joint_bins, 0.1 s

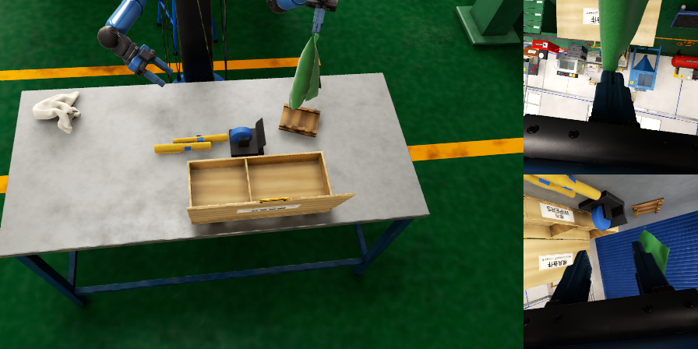R joints 21 -11 115 59 -89 -73, 441 -148 1063, 43 75 -50, -87 50 1, 51. L joints 35 20 133 48 -102 -23, 535 340 1328, 82 -31 -49, 35 94 0, 2. Torso joints 835. Base. Camera 1534 -88 2312, -46 15 -88, 18 98 8

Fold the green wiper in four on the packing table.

128 128 128 128 128 128 138 126 125 128 137 128 122 0 128 128 128 128
